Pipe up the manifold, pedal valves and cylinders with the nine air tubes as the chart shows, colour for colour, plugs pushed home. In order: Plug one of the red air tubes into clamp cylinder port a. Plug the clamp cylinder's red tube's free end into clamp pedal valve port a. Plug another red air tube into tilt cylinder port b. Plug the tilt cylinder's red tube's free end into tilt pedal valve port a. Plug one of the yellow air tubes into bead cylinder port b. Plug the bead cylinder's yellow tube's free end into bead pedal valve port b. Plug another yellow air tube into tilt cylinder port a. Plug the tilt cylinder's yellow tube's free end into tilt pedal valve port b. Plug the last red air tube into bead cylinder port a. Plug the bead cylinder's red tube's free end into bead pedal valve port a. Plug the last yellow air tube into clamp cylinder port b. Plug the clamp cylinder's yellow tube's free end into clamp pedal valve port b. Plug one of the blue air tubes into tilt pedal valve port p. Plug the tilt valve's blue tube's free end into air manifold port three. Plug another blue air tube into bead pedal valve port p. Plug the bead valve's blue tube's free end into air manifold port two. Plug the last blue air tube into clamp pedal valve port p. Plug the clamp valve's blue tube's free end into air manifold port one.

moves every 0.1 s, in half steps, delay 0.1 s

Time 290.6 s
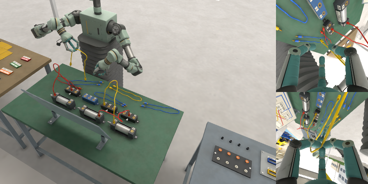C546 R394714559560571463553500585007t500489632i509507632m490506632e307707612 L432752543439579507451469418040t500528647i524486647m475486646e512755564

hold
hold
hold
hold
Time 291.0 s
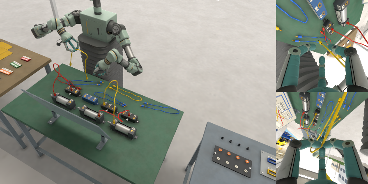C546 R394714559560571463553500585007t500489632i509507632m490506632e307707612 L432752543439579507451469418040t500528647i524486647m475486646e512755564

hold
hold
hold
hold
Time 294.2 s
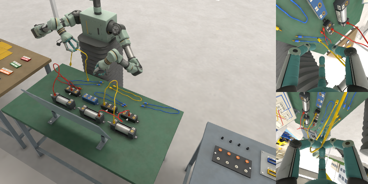C546 R394714559560571463553500585007t500489632i509507632m490506632e307707612 L432752543439579507451469418040t500528647i524486647m475486646e512755564

hold
hold
hold
hold
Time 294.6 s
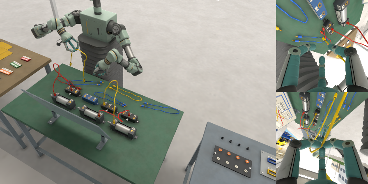C546 R394714559560571463553500585007t500489632i509507632m490506632e307707612 L432752543439579507451469418040t500528647i524486647m475486646e512755564

hold
hold
hold
hold
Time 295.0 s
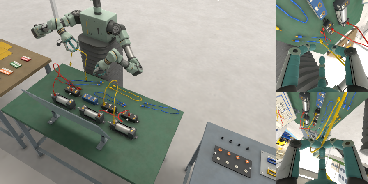C546 R394714559560571463553500585007t500489632i509507632m490506632e307707612 L432752543439579507451469418040t500528647i524486647m475486646e512755564

hold
hold
hold
hold
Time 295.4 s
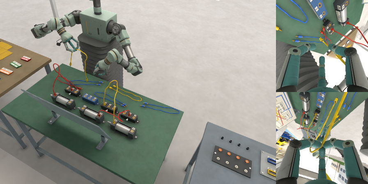C546 R394714559560571463553500585007t500489632i509507632m490506632e307707612 L432752543439579507451469418040t500528647i524486647m475486646e512755564

hold
hold
hold
hold
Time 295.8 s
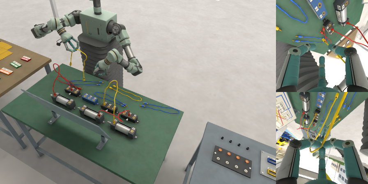C546 R394714559560571463553500585007t500489632i509507632m490506632e307707612 L432752543439579507451469418040t500528647i524486647m475486646e512755564

hold
hold
hold
hold
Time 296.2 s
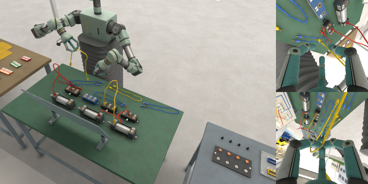C546 R394714559560571463553500585007t500489632i509507632m490506632e307707612 L432752543439579507451469418040t500528647i524486647m475486646e512755564

hold
hold
hold
hold
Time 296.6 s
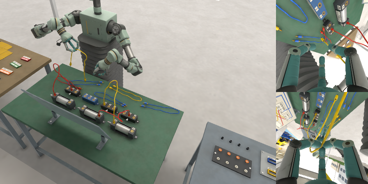C546 R394714559560571463553500585007t500489632i509507632m490506632e307707612 L432752543439579507451469418040t500528647i524486647m475486646e512755564

hold
hold
hold
hold
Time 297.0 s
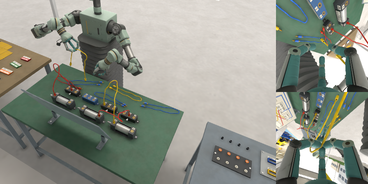C546 R394714559560571463553500585007t500489632i509507632m490506632e307707612 L432752543439579507451469418040t500528647i524486647m475486646e512755564

hold
hold
hold
hold
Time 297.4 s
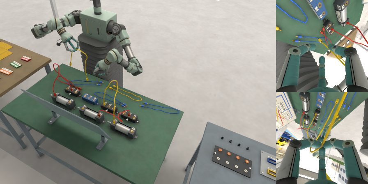C546 R394714559560571463553500585007t500489632i509507632m490506632e307707612 L432752543439579507451469418040t500528647i524486647m475486646e512755564

hold
hold
hold
R501520504 L494520508
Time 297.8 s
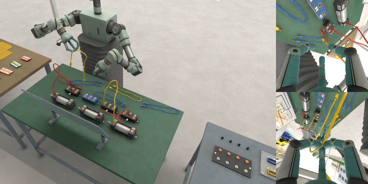C546 R394714559560571463553500585007t500489632i509507632m490506632e307707612 L432752543439579507451469418040t500528647i524486647m475486646e512755564

R501546504 L487546512
R499574504 L476580519e459576553
R499586504 L469604523e444594574
R499580502 L466614526e437600586
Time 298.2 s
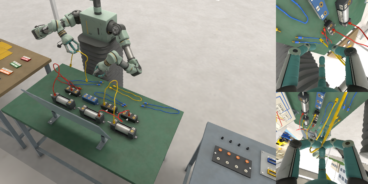C546 R395720559560571463553500585007t500489632i509507632m490506632e307712613 L431758544438578507451469418040t500528647i524486647m475486646e509760567

R499568504 L468612526e435590588
R499552504 L475594521e443572578
R499542504 L481570516e453552561
R501534504 L489542511
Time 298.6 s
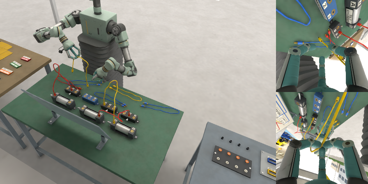C546 R394731559560570463553500585007t500489632i509507632m490506632e306720616 L426776548438578508451469418040t500528647i524486647m475486646e500775581

R501530502
R501520502
hold
L501500502
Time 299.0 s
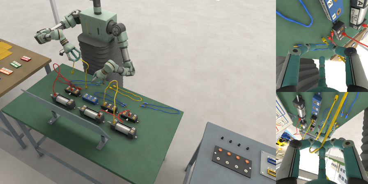C546 R394736559560570463553500585007t500489632i509507632m490506632e306724617 L424781549439579507451469418040t500528647i524486647m475486646e496779586

R501500504
L501498502
hold
hold
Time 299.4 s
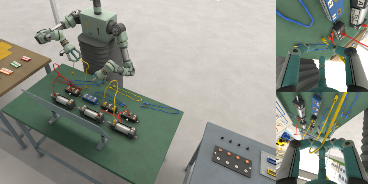C546 R395737559560570463553500585007t500489632i509507632m490506632e306724617 L424782549439579507451469418040t500528647i524486647m475486646e496779586

hold
hold
hold
hold
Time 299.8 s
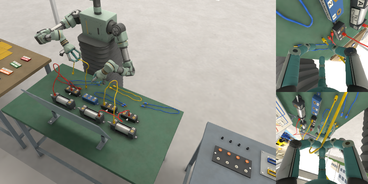C546 R395738559560571463553500585007t500489632i509507632m490506632e306724618 L424782549439579507451469418040t500528647i524486647m475486646e496779586

hold
hold
hold
hold
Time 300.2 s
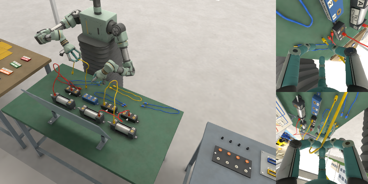C546 R395738559560571463553500585007t500489632i509507632m490506632e306724618 L424782549439579507451469418040t500528647i524486647m475486646e496779586

hold
hold
hold
hold
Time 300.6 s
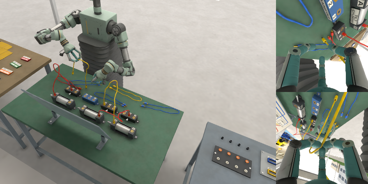C546 R395738559560571463553500585007t500489632i509507632m490506632e306724618 L424782549439579507451469418040t500528647i524486647m475486646e496779586

hold
hold
hold
hold
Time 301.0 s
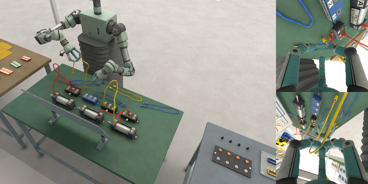C546 R395738559560571463553500585007t500489632i509507632m490506632e306724617 L424782549439579507451469418040t500528647i524486647m475486646e496779586

hold
Le509494493
Le527484486
Le546472477
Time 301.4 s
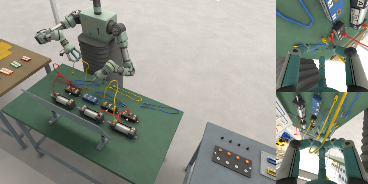C546 R395738559560571463553500585007t500489632i509507632m490506632e306724617 L424782549439579507451469418040t500528647i524486647m475486646e497779586

Le557462472
Le562456468
Le561450466
Le557450468
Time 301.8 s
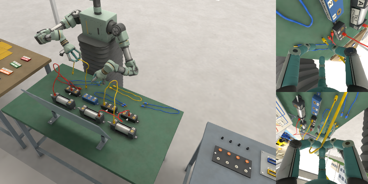C546 R395738559560571463553500585007t500489632i509507632m490506632e306724617 L424782549439579507451470418040t500528647i524486647m475486646e505774582

hold
hold
hold
hold
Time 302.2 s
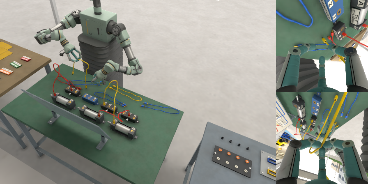C546 R395738559560571463553500585007t500489632i509507632m490506632e306724617 L424782549439579507451469418040t500528647i524486647m475486646e512768579

hold
L497498503500502500500
L488506501498512499500
L475516501496526499500
L458530499492546500500
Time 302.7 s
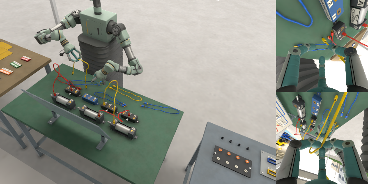C546 R395738559560571463553500585007t500489632i509507632m490506632e306724617 L424782549439579508450469419040t500528647i524486647m475486646e512767578

L444540499492560502500
L435548499491566505500
L435552504493564506500
L439558511495548505500
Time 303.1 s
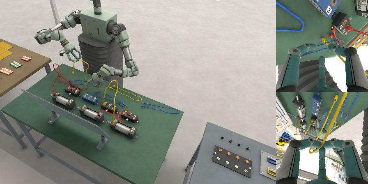C546 R395738559560571463553500585007t500489632i509507632m490506632e306724617 L416788548443579522430466437040t500528647i524486647m475486646e503769573

L443560520497530503500e424532511
L453558524496516501500e437536526
L461550525
L476534517498502501500
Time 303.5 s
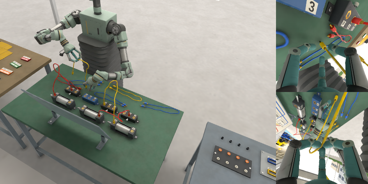C546 R394738559560571463553500585007t500489632i509507632m490506632e306724617 L407798550447578532419463455040t500528647i524486647m475486646e491773573

L486518510
hold
hold
hold
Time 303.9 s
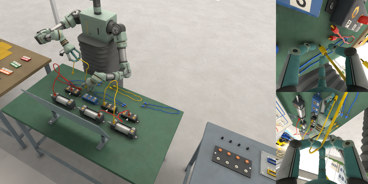C546 R394737559560570463553500585007t500489632i509507632m490506632e306724617 L404802552447578532418463456040t500528647i524486647m475486646e488776576

hold
hold
hold
L499496502t500495500i496502500m503502500
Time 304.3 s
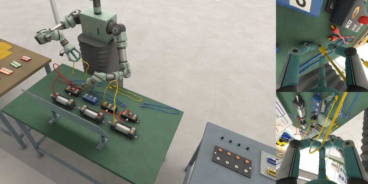C546 R394738559560570463553500585007t500489632i509507632m490506632e306724617 L404802552447578532418463456040t500528647i524486647m475486646e488776576

L497496503t500494500m504502500
Lt500494500i496502500m504502500
Lt500494500i496502500m504502500
Lt500494500i496502500m504502500
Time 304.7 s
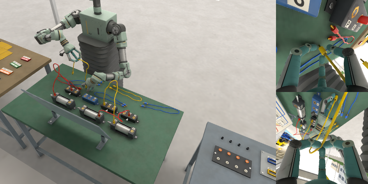C546 R394738559560570463553500585007t500489632i509507632m490506632e306724617 L404802552447578532418463456031t500523647i521488647m479488646e487776576

Lt500494500i496502500m504502500
Lt500494500i496503500m504502500
Lt500494500i496503500m504503500
Lt500494500i495503500m504503500
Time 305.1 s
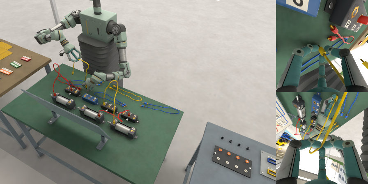C546 R394738559560570463553500585007t500489632i509507632m490506632e306724617 L403802552447578532418463456020t500515647i516491647m483490647e487776576

Lt500498500i495502500m502501500
Lt500494497i494503497m506504497
Lt500483490i481511487m520512487
Lt500474483i471517476m531518476
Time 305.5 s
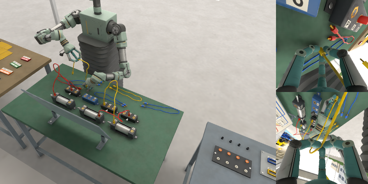C546 R394738559560570463553500585007t500489632i509507632m490506632e306724617 L403802552447578532418463456015t500512648i513492648m484491647e487776576

Lt500473481i470517474m534520472
Lt500474482i471516476m533520473
hold
Lt500475483
